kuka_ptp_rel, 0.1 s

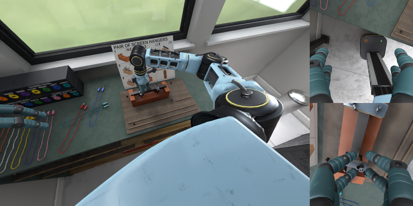R joints 61 50 -66 102 72 -94 -129, 471 -221 137, -1 0 -100, -100 6 1, 14, tips 18 -15 131, 19 15 131, -19 15 131, -19 -15 131. L joints 134 58 -105 121 -59 98 -28, 361 199 379, 0 0 -100, 0 -100 0, 112, tips 19 66 131, 19 -66 131, -19 -66 131, -19 66 131. Torso joints 744. Base. Head -36 58. Camera 109 -41 629, 42 -31 -85, -59 -81 0

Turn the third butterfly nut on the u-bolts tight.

R: GRIP(14.2)
